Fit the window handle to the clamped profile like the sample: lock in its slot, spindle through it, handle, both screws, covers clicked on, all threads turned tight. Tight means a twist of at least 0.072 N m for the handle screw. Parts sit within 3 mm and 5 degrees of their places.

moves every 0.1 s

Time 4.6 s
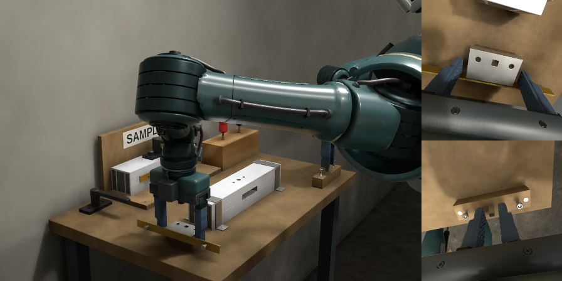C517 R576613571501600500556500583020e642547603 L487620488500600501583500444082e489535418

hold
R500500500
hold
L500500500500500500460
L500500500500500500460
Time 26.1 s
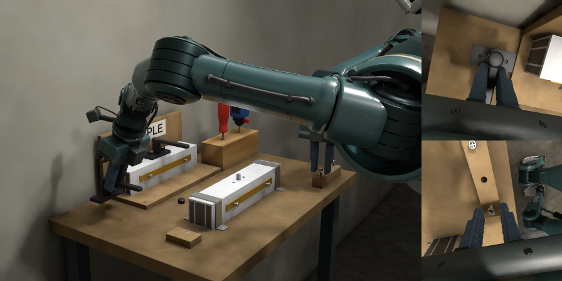C517 R569614562501600500582499443024e630544604 L450607525468592522554499584013e489533447

L561479480e501475466
L566483483e503479473
L569484488500501500500e505480485
L570485497e507479500
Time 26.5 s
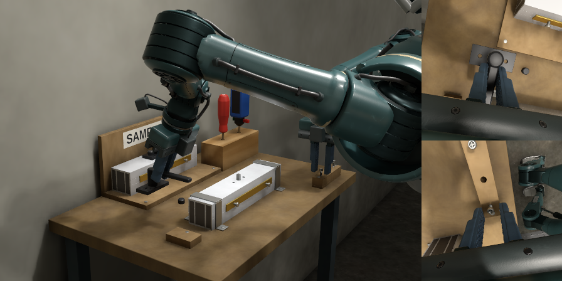C517 R569614562501600500582499443024e630544604 L478600518468592522556499583013e491523436

L569484507e509480515
L567485518500501499500e512480530
L565486526
L562489530
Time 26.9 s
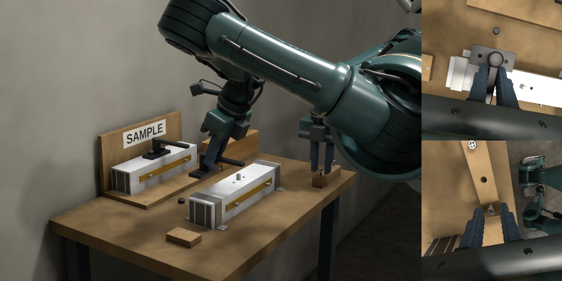C517 R569614562501600500582499443024e630544604 L505594526469592523556499583013e495515446

L557494529
L543502523500501500500
L525509514
L510509506
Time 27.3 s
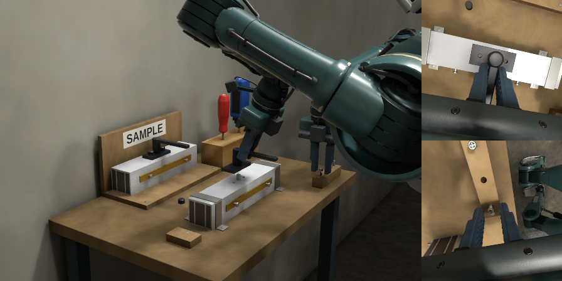C517 R570614563501600500582499443024e630544604 L521596534469593522557499582013e501514462

L503504502
L501501500
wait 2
L500500499
L501501498499500499500
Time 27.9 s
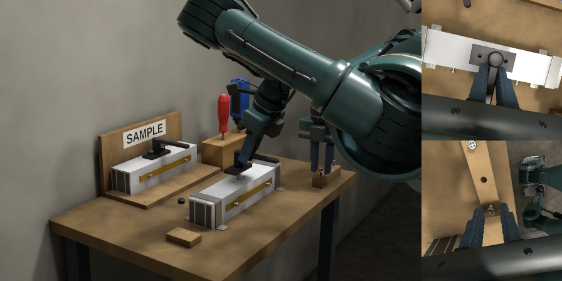C517 R569614562501600500582499443024e630544604 L521597534470593523557499582013e501515463

L501503498
L501504500
L500505500
L500506500
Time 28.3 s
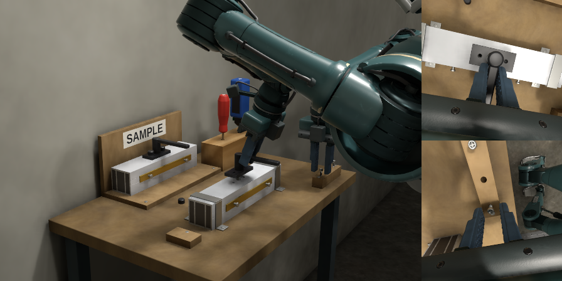C517 R570614562501600500582499443024e630544604 L521598534471593522557499582013e501515464

L500506500
L500506500
L500505500
L500505500
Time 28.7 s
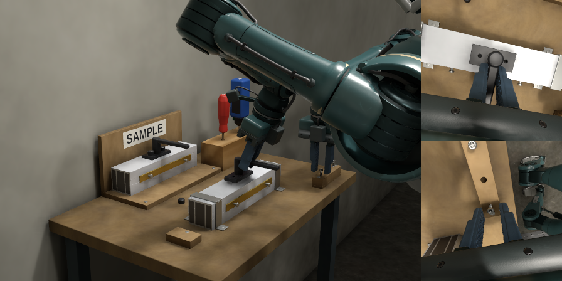C517 R570614562501600500582499443024e630544604 L521601534471593522557499582013e501517465

L500505500e502500503
L500505500
hold
hold
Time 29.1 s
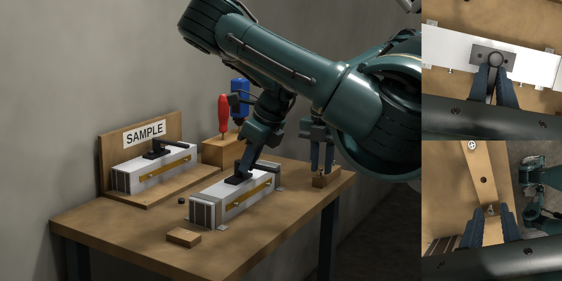C517 R570614562501600500582499443024e630544604 L521602534470593522557499582013e501517465

L500502499500500500515
hold
hold
hold
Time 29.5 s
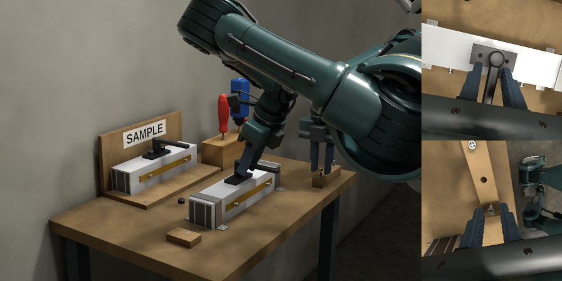C517 R569614562501600500582499443024e630544604 L521603534470593522557499582028e501517465

L500499500
L500493500
R499500501 L500484500
L499469499499501500500
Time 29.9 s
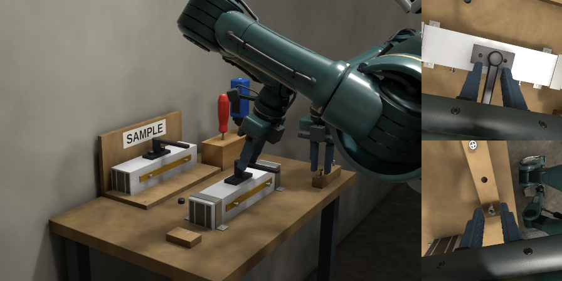C517 R569614563501600500582499443024e630544604 L521600534470593522557499582028e501516464

L496456496498503500500
R500499499500499500500 L490453488495510500500
L483458478492517499500
L476473470490524499500
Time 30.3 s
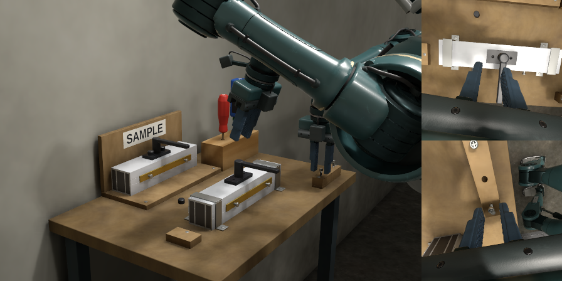C517 R569614563501600500583499444024e629544604 L516580527474595519570505571028e500509453

L472487465489529499500
L471498463488531499500
L471503462488531498500e490512459
L471505462489532498500
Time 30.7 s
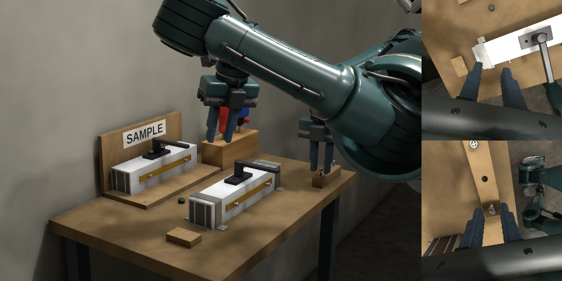C517 R569614563500600500583499444024e629544604 L504579512483598513594512533028e495513434

L471504462491532498500
L471505462491532497500
L471505463491533497500
L471505463492533496500
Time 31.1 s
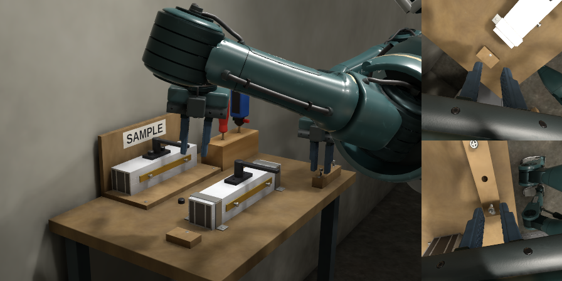C517 R569614563500600500583499444024e629544604 L493581498490599508599510492028e493521418

L471505463494532496500
L473509465495530495500
L476513470495527496500e502512481
L484515479496519497500e501509489
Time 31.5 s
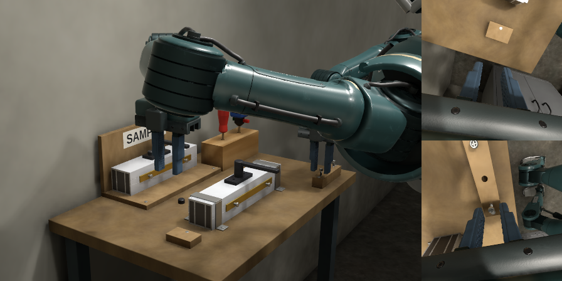C517 R569614563501600500583499444024e629544604 L481585482499600502585502448028e493528407

L491514489498510499500e500506496
L497510496499504500500e500503498
L499504499500501500500
hold
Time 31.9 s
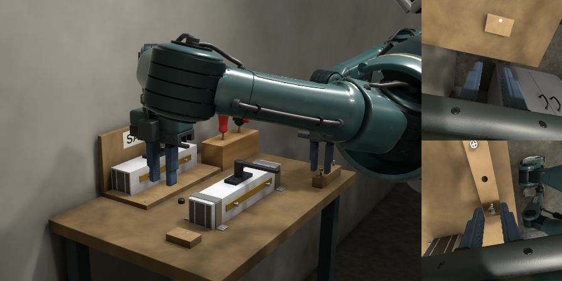C517 R569614563501600500583499444024e629544604 L480589481500600501582500443028e494529406

hold
R500500500500500500476
hold
hold
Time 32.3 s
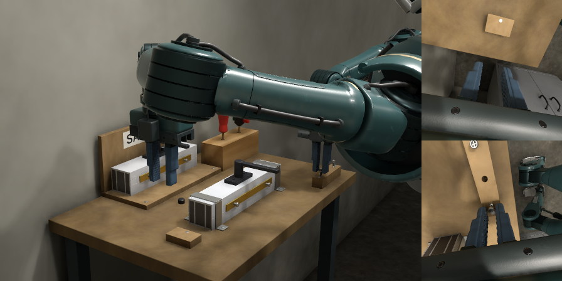C517 R569614563501600500583499444009e629544604 L479588481500600501582501443028e494529406

hold
hold
hold
R500497500
R500490500
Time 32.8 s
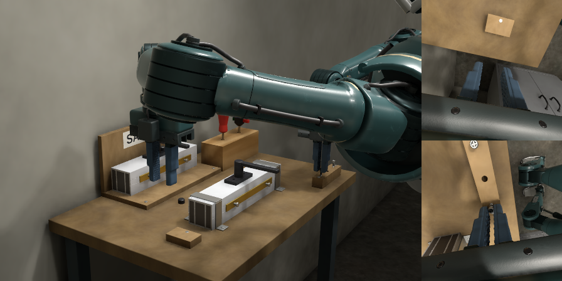C517 R569614563501600500583499444008e629544604 L479588481500600501582501443028e494529406

R499477500
R496461499
R488450494
R476447487e472472495
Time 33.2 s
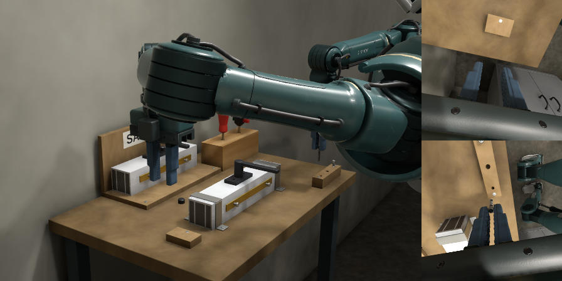C517 R566597561500600500583500444008e629538604 L480588481500600501582501443028e494529406

R464452480
R455460474
R450468471500501500500
R447471470
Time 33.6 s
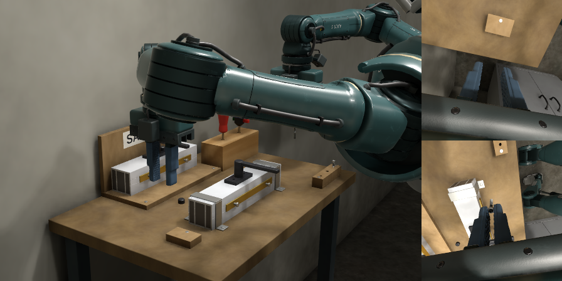C517 R547580550501600500582499443008e608528598 L479588481500600501582501443028e494529406

R446472470e446479471
R447472470
R449477471
R454489473
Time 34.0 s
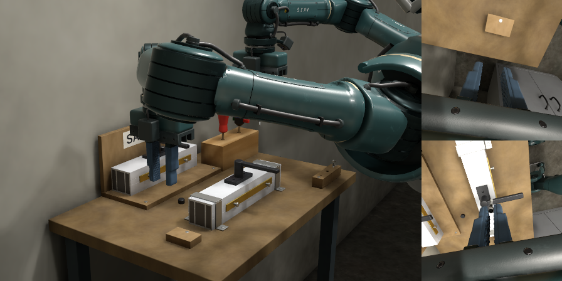C517 R528570539501600500582499443008e586520585 L480588481500600501582501443028e494529406

R461508478
R470532484
R479550490
R488558495
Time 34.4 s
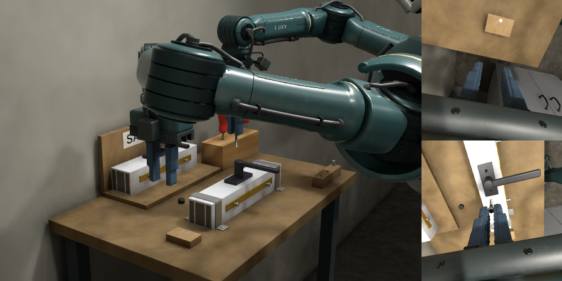C517 R514584531501600499582499443008e574526577 L479588481500600501582501443028e494529406

R494551498
R499535499
R500519500
R500508500
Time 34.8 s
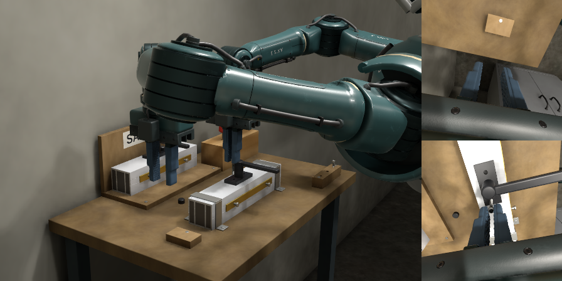C517 R513596531501600499582499443008e572533577 L479588481500600501582501443028e494529406

hold
R500500500
hold
R501501500
R502501500
R502503500
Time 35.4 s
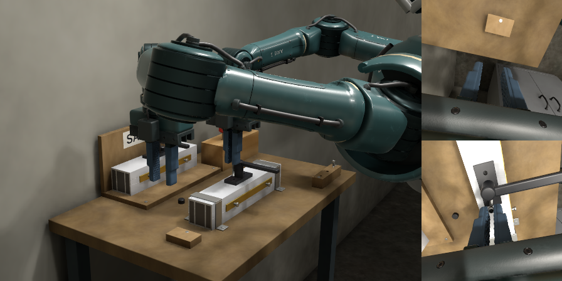C517 R514597531501600500582499443008e572534577 L479588481500600501582501443028e494529406

R501504500
R500506500500499500500
R500506500
R500506500
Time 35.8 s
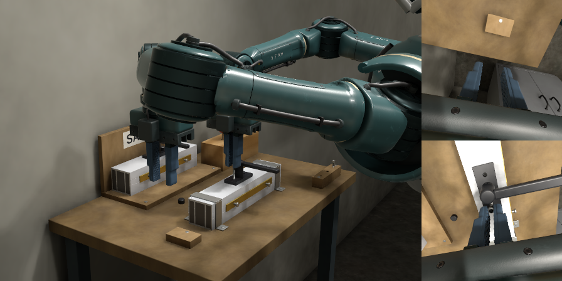C517 R514599531501600500583499444008e572535577 L479588481500600501582501443028e494529406

R500506500
R500506500
R500506500e499500499
R500506500e499500499
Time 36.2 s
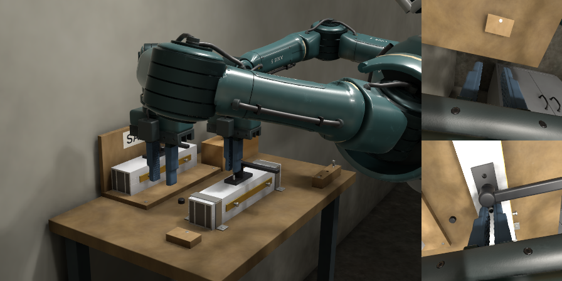C517 R514602531501600500583499444008e571536577 L479588481500600501582501443028e494529406

R500506500e499500499
R500506500e500501500
R500506500e500501500
R500506500e499504500
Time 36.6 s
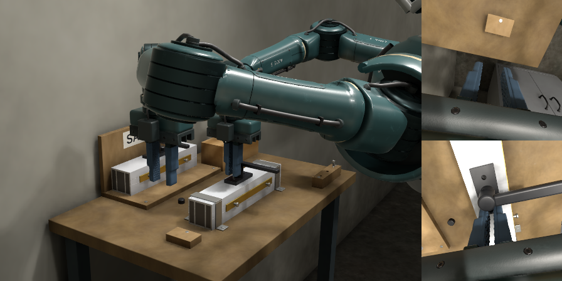C517 R514604531501600500583499444008e571536577 L480588481500600501582501443028e494529406

R500506500
R500505500
R500504500
hold
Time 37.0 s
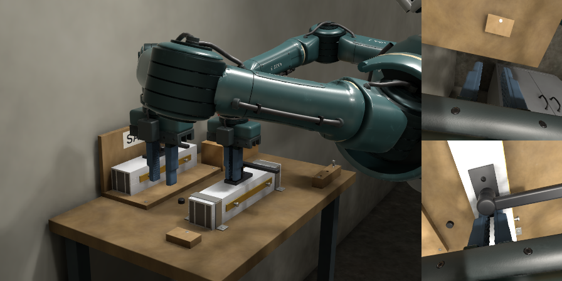C517 R514607531501600500583499444008e571538577 L479588481500600501582501443028e494529406

hold
R500501500500500500510
hold
hold
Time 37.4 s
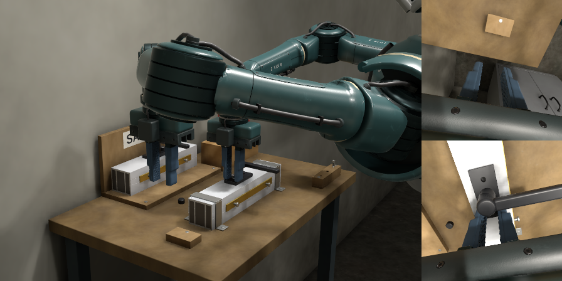C517 R514607531501600500583499444018e571538577 L479588481500600501582501443028e494529406

hold
R500496500
R500489500
R500476500
R501459501
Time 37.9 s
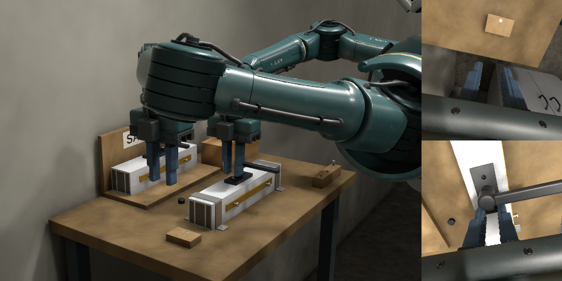C517 R514604531501600500583499444018e571535577 L479588481500600501582501443028e494529406

R504444504500500500506
R509436507
R517439512
R526453519
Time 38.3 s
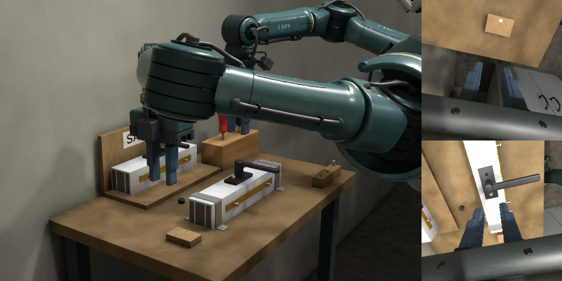C517 R518578533500600500583500444024e577524579 L479588481500600501582501443028e494529406

R535475526
R543501533e543499531
R549519536
R551529537
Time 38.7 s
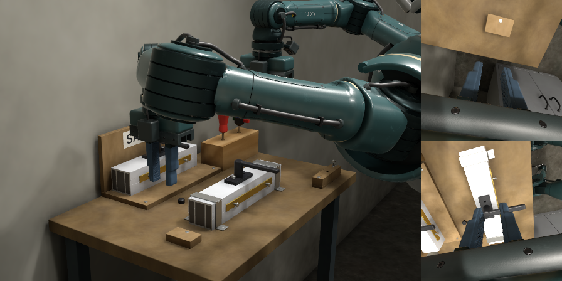C517 R535575546500600500583500444024e594523591 L479588481500600501582501443028e494529406

R551532537
R551533537
R550532537
R550532537
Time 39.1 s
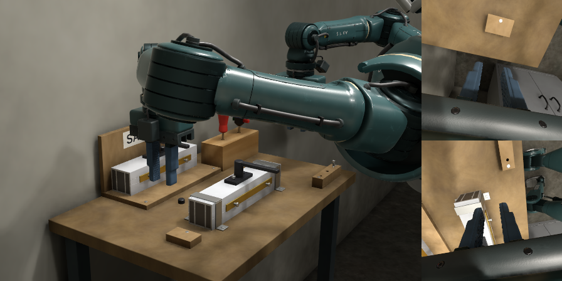C517 R553587560500600500583500444024e619533602 L479588481500600501582501443028e494529406

R550533537e566521505
R549535536
R544536533
R535536525
